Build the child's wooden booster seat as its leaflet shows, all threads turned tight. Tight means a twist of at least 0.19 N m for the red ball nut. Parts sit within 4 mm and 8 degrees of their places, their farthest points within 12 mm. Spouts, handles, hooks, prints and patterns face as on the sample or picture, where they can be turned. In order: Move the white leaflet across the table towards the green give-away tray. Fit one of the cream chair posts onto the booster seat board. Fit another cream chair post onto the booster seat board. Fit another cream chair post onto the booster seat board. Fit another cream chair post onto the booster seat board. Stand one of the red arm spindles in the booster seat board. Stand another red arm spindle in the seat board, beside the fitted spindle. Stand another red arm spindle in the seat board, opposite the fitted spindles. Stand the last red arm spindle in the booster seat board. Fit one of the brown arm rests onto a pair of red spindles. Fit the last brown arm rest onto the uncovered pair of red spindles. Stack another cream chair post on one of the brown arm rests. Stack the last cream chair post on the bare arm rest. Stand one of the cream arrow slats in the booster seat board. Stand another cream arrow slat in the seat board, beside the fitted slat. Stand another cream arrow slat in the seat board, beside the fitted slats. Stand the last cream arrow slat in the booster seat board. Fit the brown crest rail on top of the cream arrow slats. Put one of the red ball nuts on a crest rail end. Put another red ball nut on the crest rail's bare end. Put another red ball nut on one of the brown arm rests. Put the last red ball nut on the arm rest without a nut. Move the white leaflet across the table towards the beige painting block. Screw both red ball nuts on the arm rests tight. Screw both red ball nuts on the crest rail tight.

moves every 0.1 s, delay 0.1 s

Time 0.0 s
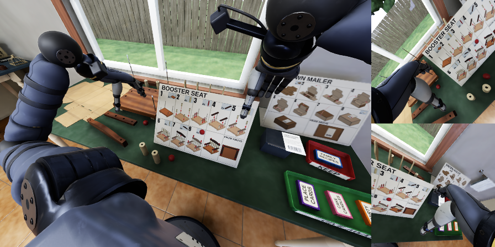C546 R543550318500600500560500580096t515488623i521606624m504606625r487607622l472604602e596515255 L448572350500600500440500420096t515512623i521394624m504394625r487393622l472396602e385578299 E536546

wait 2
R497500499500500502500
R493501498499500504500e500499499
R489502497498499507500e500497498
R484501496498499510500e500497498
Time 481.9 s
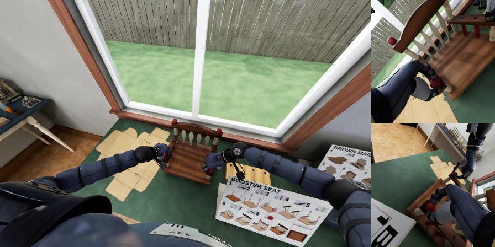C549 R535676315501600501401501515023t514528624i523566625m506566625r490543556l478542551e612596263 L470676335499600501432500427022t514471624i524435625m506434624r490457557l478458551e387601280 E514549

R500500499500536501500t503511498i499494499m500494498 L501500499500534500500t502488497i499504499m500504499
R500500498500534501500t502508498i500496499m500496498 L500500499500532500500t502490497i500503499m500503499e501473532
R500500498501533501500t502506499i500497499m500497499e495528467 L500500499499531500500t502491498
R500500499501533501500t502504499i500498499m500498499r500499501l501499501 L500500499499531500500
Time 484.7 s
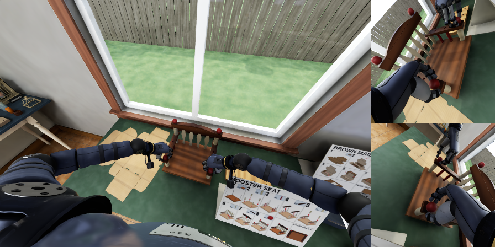C549 R535676314501600501408501540032t515524624i524570625m507570625r490540565l478540558e613597260 L470676334500600500416500445031t515476625i524431625m506431625r490458561l478459555e386596285 E514549

R500499500500459500500l500499501 L500500501500459500500l500500502
R499499500500454501500 L499500501500455500500r500500502
R499500500500450501500 L499501501500451501500l500500501
R499500501500447500500e463497534 L499501500500448501500r500500501l500500501
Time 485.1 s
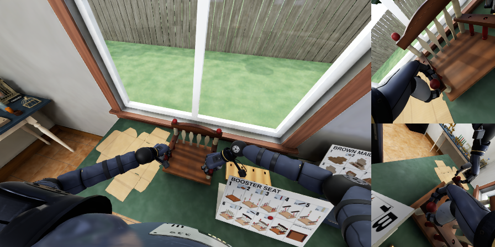C549 R535676315500600501405500470032t515524624i524570625m507570625r490540566l479539560e603595273 L470675335501600500471500404031t515476625i524430625m506430626r490460565l478461559e397617267 E514549

R500500501500446499500 L500501500500446501500
R500500501500446499500 L500501500500446501500
R500500500500446499500e458493527 L501500499499447501500e566526495
R500500500500448499500t500504500i500496500m500496500 L502500499499449501500t500496500i500504500m500504500
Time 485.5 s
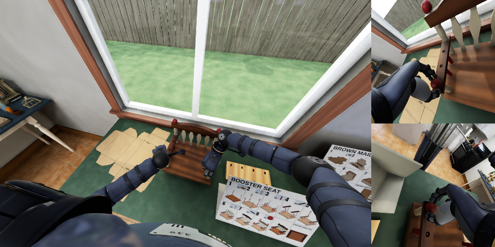C549 R535676315499600501456500410032t515524624i524570625m507570625r490540566l478539560e586593286 L469676335501600501550500413031t515476625i524430625m506430626r490460566l478461559e423631259 E514549

R500500501500458498500t500506499i500498500m500498500r500500499 L502500499499460501500t501489498i500504499m500505498
R500500500500473498500t502519495i499492498m499492497r500500497l500501498 L502500499499474501500t502475492i499511497m499512495r500500497l501500498
R500500500500495499500t503531488i498486495m499487494l501500497 L502500500500495501500t503472490i498512496m499512495
R500500499500517500500t502526491i498489497m499489496r500500497l501501497e510501497 L501500501500516500500t502481494i499509498m500506498l501499497
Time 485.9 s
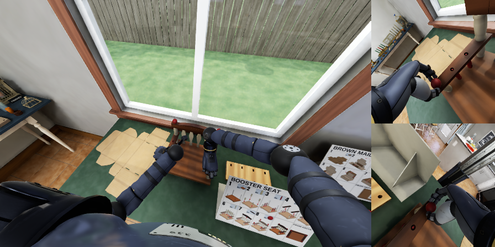C549 R535676315500600500507500400023t516528624i524566625m506567624r490540564l478539559e577592290 L469676334500600500586500449022t514471624i524433625m506435624r490460564l479461558e437634259 E514549

R500500498500536500500t502526491i498488497m500489496r500500497l501501497 L500499501500536500500t503480494i499511498m500508498r500500497l501500497e456492499
R500500498500548500500r500500497 L500499501500549500500t503481494m500507498
R500500499500554500500t503523492i499490497m500490497r500500497l500500498 L501500500500553500500t503483495i498509498m500506498r500500497l500500498
R500500499500555500500t502518494i499493498m500493498r500500497l500500498e543506471 L502500499500554500500t502488497i498505498m500504499r500500497l500500498e435471512
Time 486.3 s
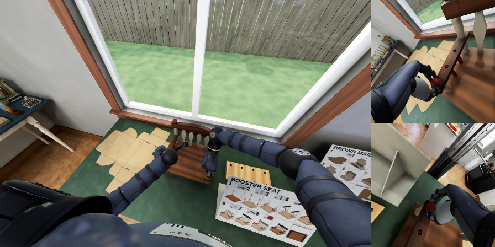C549 R535676315500600500462500408022t515529624i523565625m506566624r490540561l479540555e586593286 L469676335500600500554501416022t514471624i524434625m506436624r490460561l479461555e422631259 E514549

R500501499500555501500t502514496i499495499m500495499l500500498 L502500499500555500500t502492498i499504499m500502500l500500498
R500500500500555501500t502510497i499497499m500497499r500501497l500501498 L502500499499554499500t502495499i500503499m500501500r500499497l500499498
R500500500501552501500t501508498i500498499m500498499l500501498e535499468 L502500498499550499500t502496499i500502499
R501501500501549500500t500506499i500498500m500498500 L502500498500547499500t502497499m501501499r499498499
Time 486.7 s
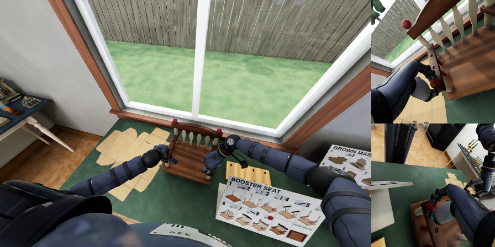C549 R535676315501600500403501475023t515529624i524566625m506566625r490541558l479541553e607595270 L470676335499600500467500406023t514472624i524433625m505434625r491459558l479460553e392611271 E514549

R501500500500544501500t500508498i499497499m500497499r499501499l500501499 L502499499500542499500i499503499m501503498r499499501
R500500500500538501500t501513496i499494498m500494498e515503479 L501499499499537499500t502493499i499504500m501506498r499499500
R500500499500534501500i499493498r499502499 L501499499499534499500t502489497i499505499m500508497l500499500
R499499500501533501500t501513496 L501499499500532499500t502484496i499506499m500510497r500499499l500499499e499472532
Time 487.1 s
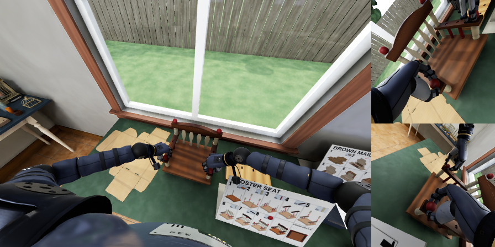C549 R535676315501600500405501531023t515529624i524567625m506567625r490542557l478542551e613595263 L470676334499600500422499438024t515472624i523434625m506433625r490458558l479459552e386599282 E514549

R499499500501532500500t501517495i498492498m500492497 L500499499500531500500t502486496m500508497r500499499
R499499500500532500500t502519494i498492498 L500499499500531500500t501487497i500504499r500499499
R499500500500534500500t502520494i498491498m500492497 L501499499499532500500t500489498i500504499
R499500501501538500500t503519494 L501499499499537499500t500491498i500503499m500506498
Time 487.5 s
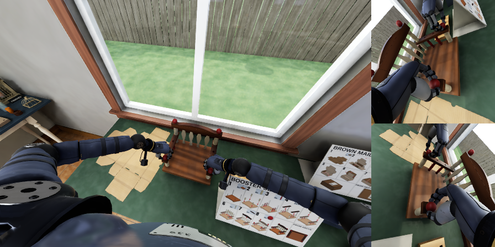C549 R535676314500600500435500576022t514529623i523566625m506566624r489543556l478542551e611607248 L469676335499600501401499486023t516472624i523435625m506434625r490457557l478458551e388590295 E514549

R500499501501543500500t503518495i499492498 L501499499500542499500t500493499i500501500m500504499r500500499
R500499501500548500500t503517495i499493498m500493498 L501499499500547499500t500494499
R500500502500552500500t502515496i499494498m500494498 L501500499500551500500i499500500m500503499r500501500
R500500502501554499500t502513497i499495499m500495499e444532489 L501500499500553500500t500495499r500500501l500500501e537505528
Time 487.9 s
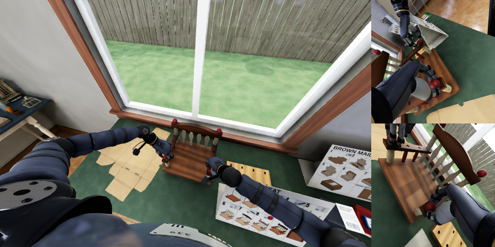C549 R535676315499600500487500599022t515529624i524566625m506566625r489543556l478542551e601619239 L469676335500600501409499541024t515473625i524435625m506434625r490457556l478458551e396593301 E514549

R501500501500554499500t502511497i499496499m500497499 L501500499500553501500t499496499i500499500m500502499r500501502l501501502
R500500501500546499500t502510498i499497499 L501500499499544501500t499496499r500501503
R500500500500534499500t502508498m500498499 L501500500499532501500t498497499m500501499r500501503l501501503
R500500500499519499500i500498499e479504506 L501500499500519501500t498496499r500501503
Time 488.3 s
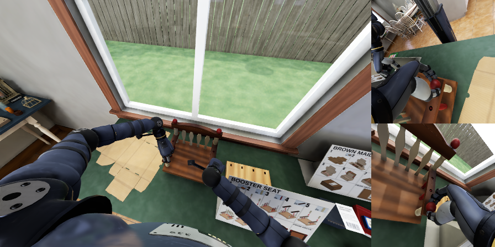C549 R535676315499600501559500581023t514528624i523566625m506566625r489543556l478542551e577631235 L470676335500600500461500592025t516474625i523434625m506434625r490458558l479459553e411595311 E514549

R500500499499507499500 Lt499494499i500501500
Rt502510498i500496499m500497499 L501501499t499490498i500502499m500503499r500499500
Rt502513497i499494499m500495498 L501501499500501500500t500487497i500504499m500505499r500499498l500500498
Rt502514497m500494498 Lt500488497r500499497
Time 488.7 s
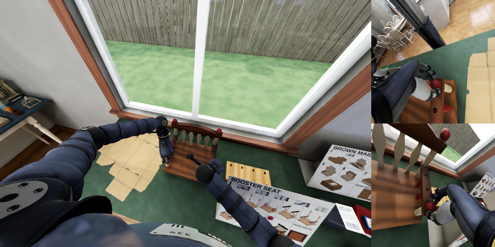C549 R535676315500600501572499569023t515528624i524567625m506566625r489543556l478542551e571632236 L470676335500600500477500597025t516474625i523435625m506434624r490459561l479460555e415595313 E514549

Rt502513497
Rt502510497m500495498 L500500499500499500500t499491498i499502500m500504499r500500498l500500498
R501500500500493500500t501505499i500498499m500498499 L500500499500492500500t500496499i500501500m500502499r500500499l500499500
R501500500500482500500t500499500i500501500m500501500 L500501498500482500500t500501500i500499500m500499500r500500501l500500501
